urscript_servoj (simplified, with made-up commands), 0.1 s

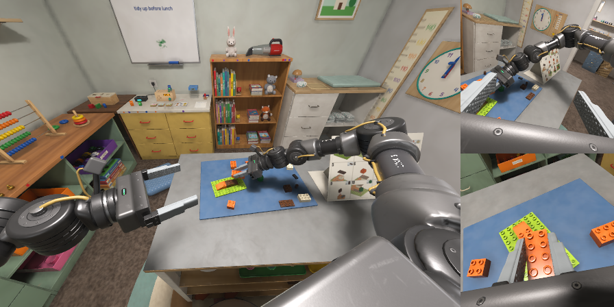R joints 88 58 -122 100 -3 12 -106, 582 -260 869, 41 72 -56, 87 -50 0, 30. L joints 62 35 -51 142 -39 -16 -82, 379 -21 1133, 14 -98 -13, -99 -15 7, 110. Torso joints 696. Base. Camera 129 -33 1407, 71 -30 -64, -39 -92 0
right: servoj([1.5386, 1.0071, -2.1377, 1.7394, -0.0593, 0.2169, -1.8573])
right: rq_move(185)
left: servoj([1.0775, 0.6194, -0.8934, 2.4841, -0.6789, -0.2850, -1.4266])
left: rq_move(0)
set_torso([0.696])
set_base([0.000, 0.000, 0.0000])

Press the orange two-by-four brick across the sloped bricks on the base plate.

right: servoj([1.5373, 0.9310, -2.1443, 1.6379, -0.0815, 0.3870, -1.9253])
right: rq_move(210)
left: servoj([1.0768, 0.6200, -0.8931, 2.4836, -0.6783, -0.2836, -1.4275])
set_base([0.000, 0.000, -0.0001])
